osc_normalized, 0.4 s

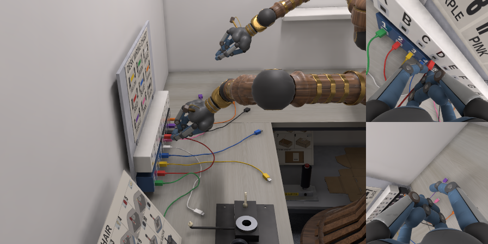R 701 -466 244, 78 5 -63, -63 -4 -78, 0, tips 0 27 137, 22 0 179, 0 -26 94, -23 1 179. L 814 113 143, 75 6 -66, 65 4 76, 0, tips 0 -26 137, 10 0 176, 0 26 94, -11 0 176. Base. Camera 508 1443 962, 17 -85 -49, -98 -17 -6

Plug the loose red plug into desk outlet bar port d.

[0.000, 0.000, 0.000, 0.000, 0.000, 0.000, 1.00, 0.000, 0.000, 0.000, 0.000, 0.000, 0.000, 0.000, 0.000, 0.000, 0.000, 0.000, 0.000, 0.072, 0.010, 0.011, 0.000, 0.000, 0.000, 1.00, 0.000, 0.000, 0.000, 0.000, 0.000, 0.000, 0.000, 0.000, 0.000, 0.000, 0.000, 0.000, 0.000, 0.000, 0.000]
